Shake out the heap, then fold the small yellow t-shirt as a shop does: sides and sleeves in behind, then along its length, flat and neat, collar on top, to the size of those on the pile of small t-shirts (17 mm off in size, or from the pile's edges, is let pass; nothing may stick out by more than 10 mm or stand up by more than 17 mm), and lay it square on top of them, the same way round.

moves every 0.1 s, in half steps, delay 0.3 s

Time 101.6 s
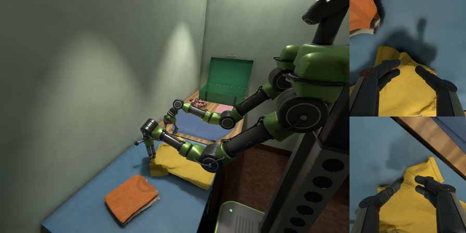C527 R498663505506600498596495526030t500476646i512523647m488523647e593623485 L468663442505600496459505591031t500524645i512477647m488477647e549624392

R532484519500480500500 L526486456502520508500
R534486518500480498500 L532488455500520508500
R536488522500480498500 L539488449502520508500
R539488523500480498500 L546488445502520510500
R539490523500480500500 L551490440502520510500
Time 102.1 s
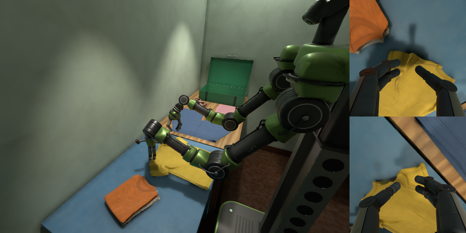C527 R504658509500600501591500541030t500476646i512523647m488523647e598627486 L471658434496600501474498597031t500524645i512477647m488477647e554629386

R539490525500480500500 L556490436502520510500
R541492525500480500500 L561492431500520508500
R544492526498480500500 L567494430502520508500
R546494526500480500500 L570494427502520508500
R546496528500480500500 L573496422502520510500
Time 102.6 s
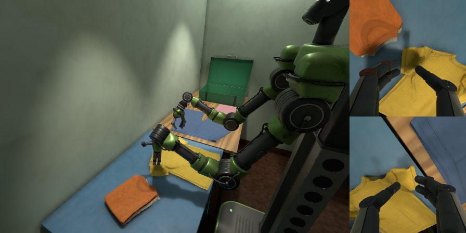C527 R512655514500600501584499554030t500476646i512523647m488523647e601628489 L480655422489599504490495599031t500524645i512477647m488477647e564635378

R546496528500480498500 L577496419501520510500
R539496523500484498500 L563498432500516506500
R524496515 L540498461
R510498506500496500500 L515500486500504500500
hold
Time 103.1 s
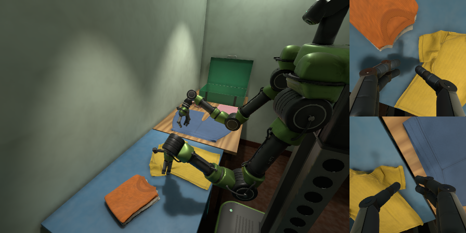C527 R522654520500600501575500567030t500476646i512523647m488523647e605630491 L495654405482598508506493600031t500524645i512477647m488477647e579641371

hold
hold
R501500496t500503499i500498499m500498499 L528498522498502499500t500498499i500502499m500502499
R500504494t500508498i500495499m500494499 L556500544497506497500t500494499i500505499m500505499
R498506492t500503499i500498499m500498499 L575502561497508497500t500498500i500502500m500502500
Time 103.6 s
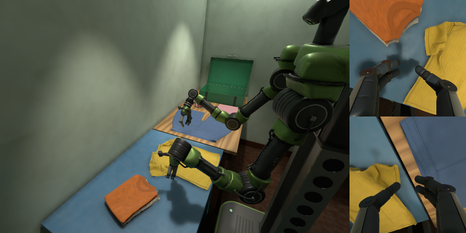C527 R524654522500600500571500570030t500476646i512523647m488523647e606630492 L500654400481598509510493599031t500524645i512477647m488477647e584642369

R498508492t500507498i500494499m500494499 L579502567497508495500t500495499i500504499m500505499
R498508492500502500500t500497501i500501501m500502501 L576504565497508495500t500503501i500498501m500498501
R498508490m500502501 L576504565499508494500t500503501
R498508490 L574506564499508494500
R498508492 L572506564499508496500i500499500
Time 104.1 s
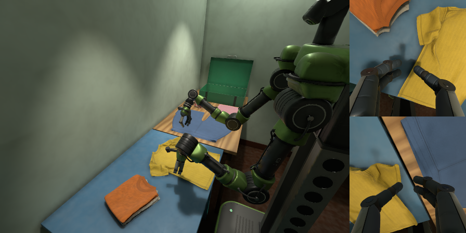C527 R524655521500600500572500570020t500482644i512519646m488519646e606630492 L510655409484598507514495599023t500520645i512480646m488480646e590643370

R498510492 L571508562497508495500
R498510492 L569508563497508495500
R498512492 L568510563497508495500
R498512492 L565510562499508494500
R498512490500502500500 L565510562499508496500
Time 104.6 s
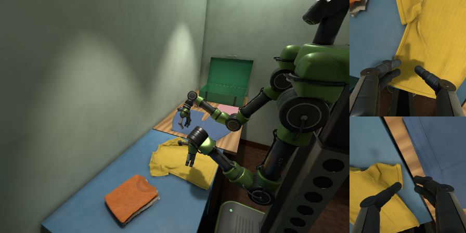C527 R523657519500600500572500569025t500479645i512520647m488520647e606631491 L527656424488599506520497598028t500523646i512478647m488478647e597644369

R498510490 L563510562499508496500
R498510490 L564512564499510496500
R498512490 L562512567499510494500
R496514491 L565514570499510494500
R496514491 L566516574499510494500
